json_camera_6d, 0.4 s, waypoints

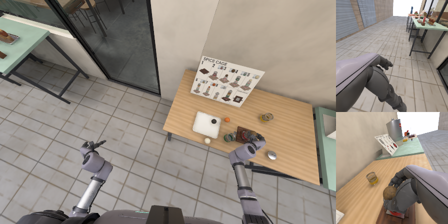R 573 149 777, 25 -45 85, 94 31 -11, 36, tips 15 20 124, 23 70 126, 5 71 125, -12 42 56, -28 39 51. L -465 199 743, -1 -24 97, 98 -17 -3, 96, tips 15 12 123, 26 -105 124, 5 -106 125, -16 -106 122, -40 -102 103. Base. Camera 878, 0 -36 -93
{"right": {"position": [0.573, 0.149, 0.777], "rotation": [0.216, -0.835, -0.506, 0.943, 0.313, -0.114], "gripper": 0.036, "thumb": [0.015, 0.020, 0.124], "index": [0.023, 0.070, 0.126], "middle": [0.005, 0.071, 0.125], "ring": [-0.012, 0.042, 0.056], "little": [-0.028, 0.039, 0.051]}, "left": {"position": [-0.465, 0.199, 0.743], "rotation": [-0.178, -0.955, -0.239, 0.984, -0.175, -0.035], "gripper": 0.096, "thumb": [0.015, 0.012, 0.123], "index": [0.026, -0.105, 0.124], "middle": [0.005, -0.106, 0.125], "ring": [-0.016, -0.106, 0.122], "little": [-0.040, -0.102, 0.103]}, "base": [0.000, 0.000, 0.000]}

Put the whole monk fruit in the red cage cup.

{"right": {"position": [0.573, 0.149, 0.777], "rotation": [0.216, -0.835, -0.506, 0.943, 0.313, -0.114], "gripper": 0.040, "thumb": [0.015, 0.017, 0.124], "index": [0.023, 0.072, 0.126], "middle": [0.005, 0.073, 0.125], "ring": [-0.012, 0.041, 0.056], "little": [-0.027, 0.039, 0.051]}, "left": {"position": [-0.465, 0.199, 0.742], "rotation": [-0.178, -0.955, -0.239, 0.984, -0.175, -0.035], "gripper": 0.096, "thumb": [0.015, 0.012, 0.123], "index": [0.026, -0.105, 0.124], "middle": [0.005, -0.106, 0.125], "ring": [-0.016, -0.106, 0.122], "little": [-0.040, -0.102, 0.103]}, "base": [0.000, 0.000, 0.000]}
